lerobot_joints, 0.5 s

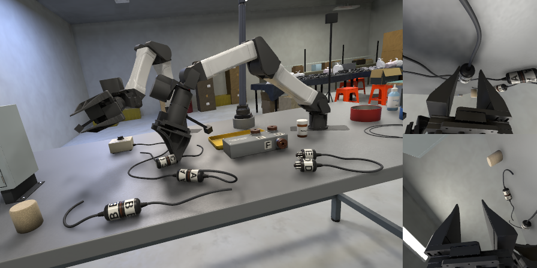R joints -13 11 135 -53 56 -75, 556 -351 167, 93 36 -5, -15 26 -95, 50. L joints 51 54 51 45 100 6, 438 -125 25, 44 -27 -85, 65 75 10, 42. Camera 977 197 250, -89 -38 -26, -36 92 -12
{"right_j1.pos": -12.8, "right_j2.pos": 11.2, "right_j3.pos": 135.0, "right_j4.pos": -52.7, "right_j5.pos": 55.8, "right_j6.pos": -74.8, "right_grip.pos": 66, "left_j1.pos": 50.9, "left_j2.pos": 53.8, "left_j3.pos": 50.9, "left_j4.pos": 45.4, "left_j5.pos": 99.9, "left_j6.pos": 5.9, "left_grip.pos": 56}

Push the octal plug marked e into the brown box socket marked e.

{"right_j1.pos": -12.8, "right_j2.pos": 11.2, "right_j3.pos": 135.0, "right_j4.pos": -52.7, "right_j5.pos": 55.8, "right_j6.pos": -74.8, "right_grip.pos": 66, "left_j1.pos": 49.3, "left_j2.pos": 45.0, "left_j3.pos": 52.1, "left_j4.pos": 54.4, "left_j5.pos": 98.4, "left_j6.pos": 12.9, "left_grip.pos": 77}
